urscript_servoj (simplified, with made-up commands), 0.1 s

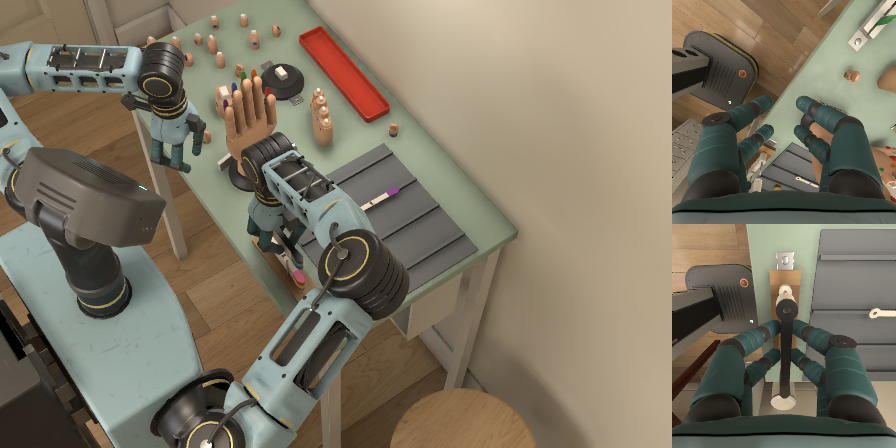R joints 110 -7 -111 88 112 -69 88, 370 109 873, 0 -1 -100, 100 -3 0, 6, tips 18 -10 131, 19 13 131, -19 12 131, -19 -11 131. L joints 103 96 -101 137 91 -92 -107, 321 336 900, 0 0 -100, 84 54 0, 23, tips 19 20 131, 19 -20 131, -19 -20 131, -19 20 131. Torso joints 626. Base. Camera -35 -615 2227, 31 43 -85, 80 -59 -1
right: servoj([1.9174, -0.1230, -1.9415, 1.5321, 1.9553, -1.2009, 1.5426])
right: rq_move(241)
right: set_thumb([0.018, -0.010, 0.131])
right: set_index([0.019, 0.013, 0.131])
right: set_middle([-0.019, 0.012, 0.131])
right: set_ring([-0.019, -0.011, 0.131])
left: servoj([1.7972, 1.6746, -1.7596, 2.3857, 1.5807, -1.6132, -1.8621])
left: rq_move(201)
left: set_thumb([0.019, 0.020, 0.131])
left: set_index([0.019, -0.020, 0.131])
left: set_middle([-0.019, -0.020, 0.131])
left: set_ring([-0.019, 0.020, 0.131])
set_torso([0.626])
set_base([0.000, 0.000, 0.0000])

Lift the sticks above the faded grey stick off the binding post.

right: servoj([1.9100, -0.1301, -1.9446, 1.5257, 1.9483, -1.1946, 1.5396])
right: rq_move(255)
right: set_thumb([0.018, -0.005, 0.130])
right: set_index([0.019, 0.007, 0.129])
right: set_middle([-0.019, 0.008, 0.129])
right: set_ring([-0.019, -0.006, 0.130])
